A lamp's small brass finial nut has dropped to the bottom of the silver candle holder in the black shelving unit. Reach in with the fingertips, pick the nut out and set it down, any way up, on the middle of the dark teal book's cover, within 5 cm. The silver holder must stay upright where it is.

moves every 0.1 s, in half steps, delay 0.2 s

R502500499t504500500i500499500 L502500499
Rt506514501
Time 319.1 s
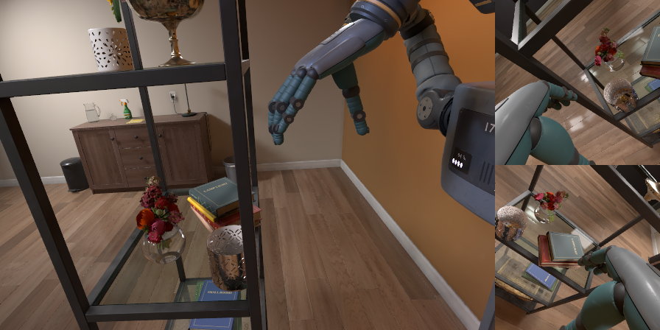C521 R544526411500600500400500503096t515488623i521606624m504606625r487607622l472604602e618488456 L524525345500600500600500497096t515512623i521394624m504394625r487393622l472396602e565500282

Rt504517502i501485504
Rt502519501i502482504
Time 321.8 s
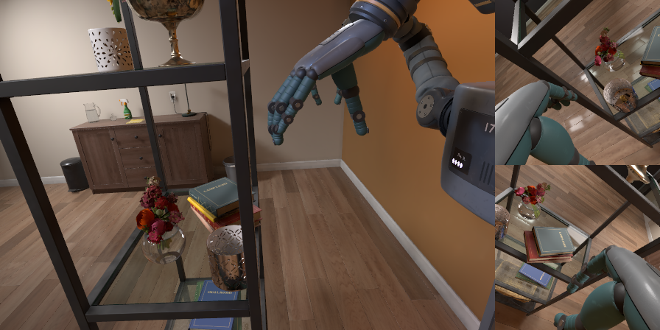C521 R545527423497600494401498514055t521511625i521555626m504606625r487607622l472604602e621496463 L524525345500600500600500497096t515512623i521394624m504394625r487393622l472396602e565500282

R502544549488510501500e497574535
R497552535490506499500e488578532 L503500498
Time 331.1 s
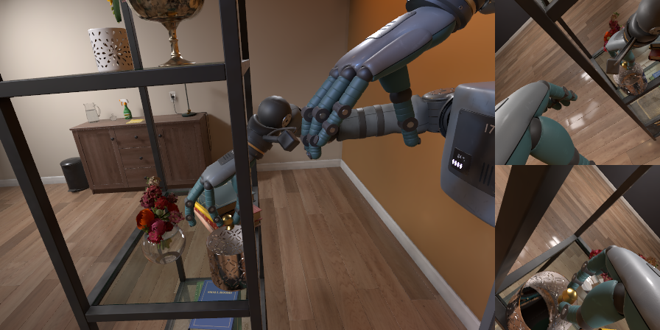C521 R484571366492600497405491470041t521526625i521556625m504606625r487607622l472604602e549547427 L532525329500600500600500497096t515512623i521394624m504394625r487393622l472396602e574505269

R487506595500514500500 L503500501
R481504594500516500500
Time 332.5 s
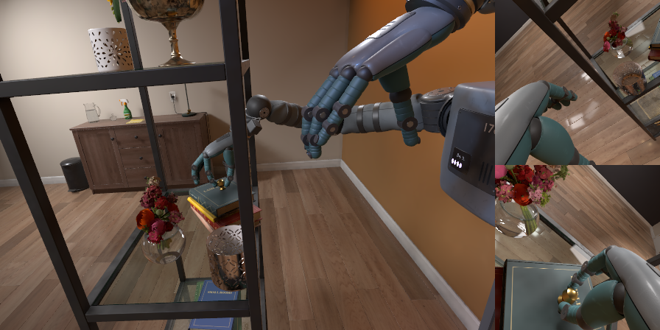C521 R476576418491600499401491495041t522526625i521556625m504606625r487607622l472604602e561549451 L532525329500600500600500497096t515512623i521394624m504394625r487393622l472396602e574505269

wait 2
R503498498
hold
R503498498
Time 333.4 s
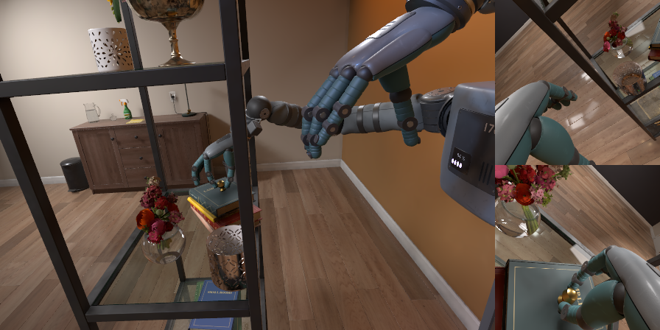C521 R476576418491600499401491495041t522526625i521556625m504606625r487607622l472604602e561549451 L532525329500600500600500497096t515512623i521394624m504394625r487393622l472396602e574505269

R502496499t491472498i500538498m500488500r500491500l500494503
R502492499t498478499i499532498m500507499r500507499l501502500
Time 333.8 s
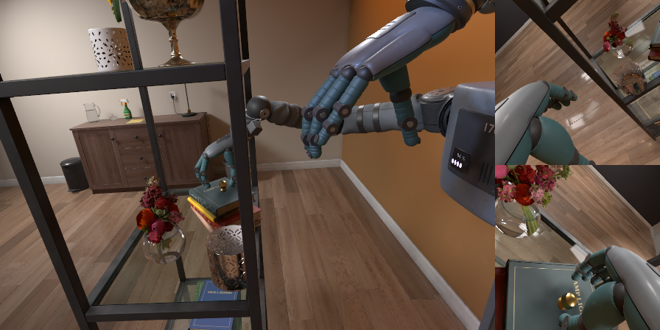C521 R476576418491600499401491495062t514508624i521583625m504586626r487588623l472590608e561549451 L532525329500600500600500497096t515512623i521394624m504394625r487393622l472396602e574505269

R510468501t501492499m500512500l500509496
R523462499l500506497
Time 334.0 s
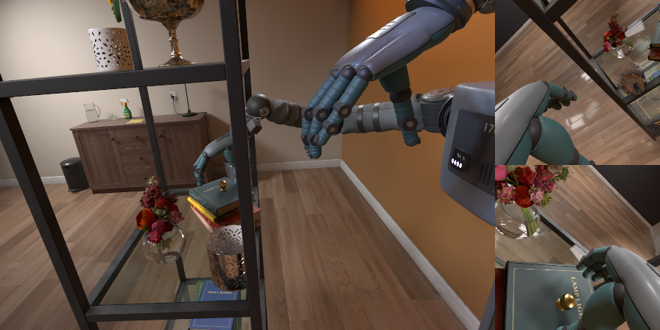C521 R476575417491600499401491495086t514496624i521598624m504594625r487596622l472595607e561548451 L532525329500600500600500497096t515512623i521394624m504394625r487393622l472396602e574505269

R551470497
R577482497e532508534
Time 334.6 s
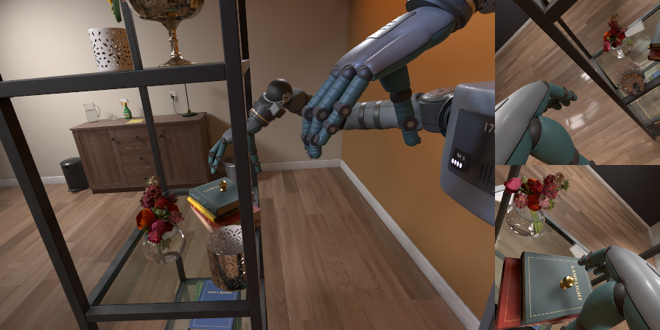C521 R491566417490600499401490495096t515488623i521606624m504606625r487606622l472604602e568547458 L532525329500600500600500497096t515512623i521394624m504394625r487393622l472396602e574505269

R583494495
R572496496
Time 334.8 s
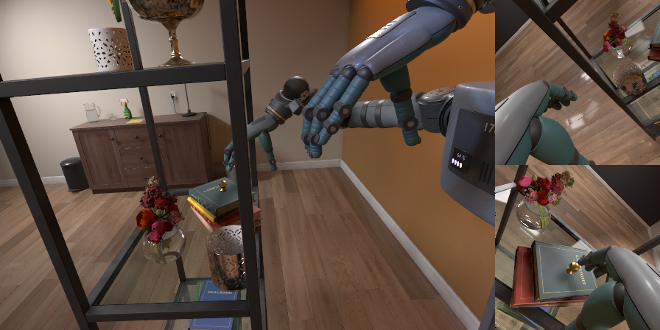C521 R504565417490600499401490495096t515488623i521606624m504606625r487606622l472604602e576546465 L532525330500600500600500497096t515512623i521394624m504394625r487393622l472396602e574505269

R555498497
R538500499
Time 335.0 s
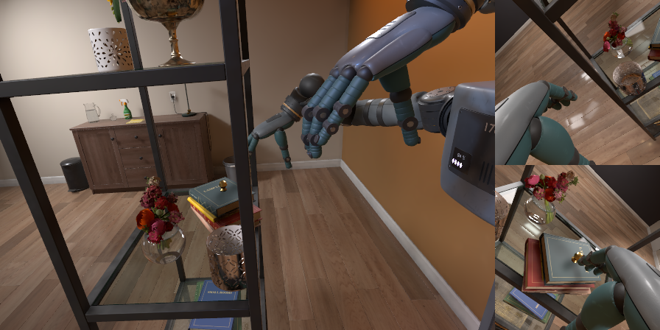C521 R510565416490599499401490495096t515488623i521606624m504606625r487606622l472604602e578546466 L532525330500600500600500497096t515512623i521394624m504394625r487393622l472396602e574505269

R521500498
hold
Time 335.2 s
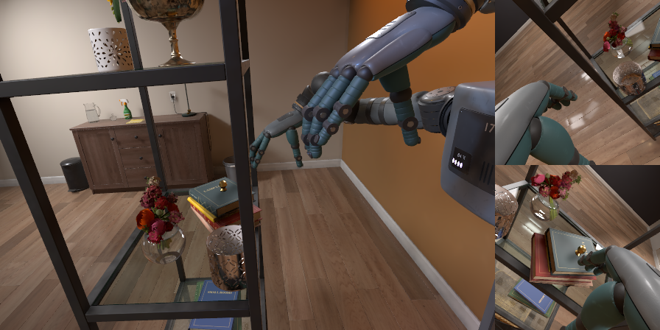C521 R517565416490600499401490495096t515488623i521606624m504606625r487606622l472604602e583545469 L532525330500600500600500497096t515512623i521394624m504394625r487393622l472396602e573505269

hold
hold
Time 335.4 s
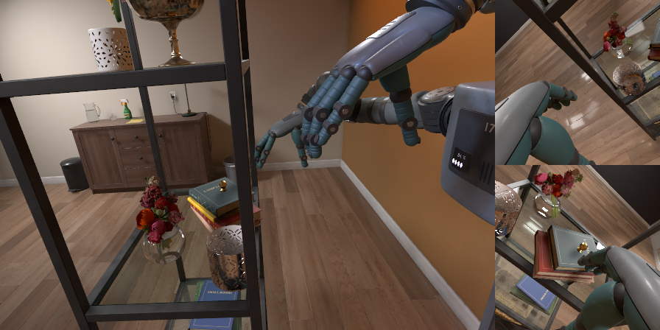C521 R519565416491600499401491495096t515488623i521606624m504606625r487606622l472604602e583545469 L532525330500600500600500497096t515512623i521394624m504394625r487393622l472396602e573505269

hold
hold
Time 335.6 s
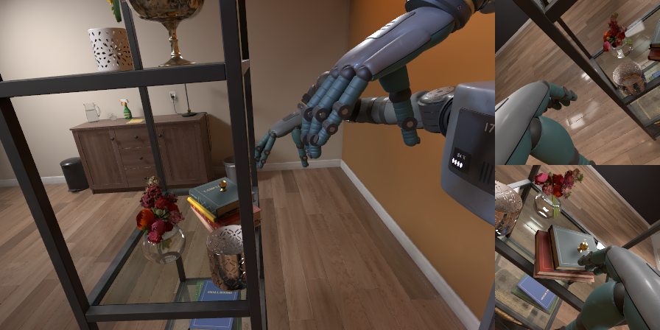C521 R519565416491600499401491495096t515488623i521606624m504606625r487606622l472604602e583545469 L532525330500600500600500497096t515512623i521394624m504394625r487393622l472396602e573505269

hold
hold
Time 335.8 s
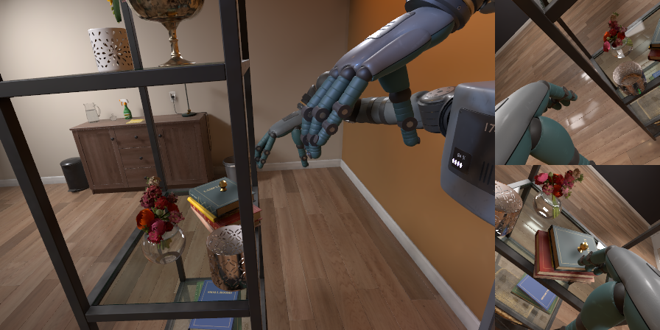C521 R519565416491600499401491495096t515488623i521606624m504606625r487606622l472604602e583545469 L532525330500600500600500497096t515512623i521394624m504394625r487393622l472396602e573505269

R503500501
hold
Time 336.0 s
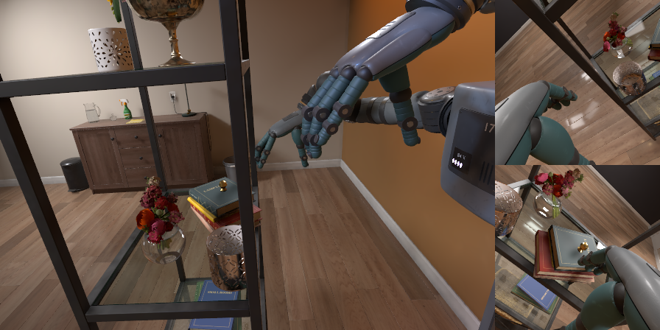C521 R519565416491600499401491495096t515488623i521606624m504606625r487606622l472604602e583545469 L532525330500600500600500497096t515512623i521394624m504394625r487393622l472396602e573505269

hold
hold
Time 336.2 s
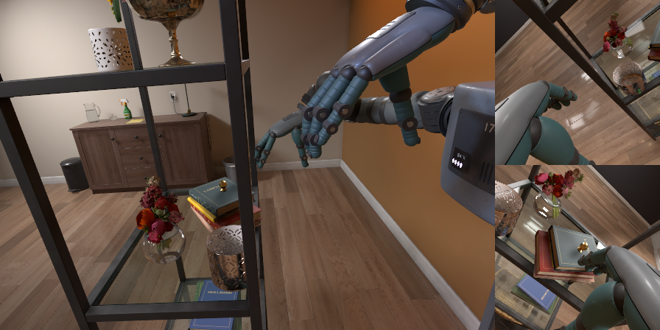C521 R519565416491600499401491495096t515488623i521606624m504606625r487606622l472604602e583545469 L532525330500600500600500497096t515512623i521394624m504394625r487393622l472396602e573505269

done
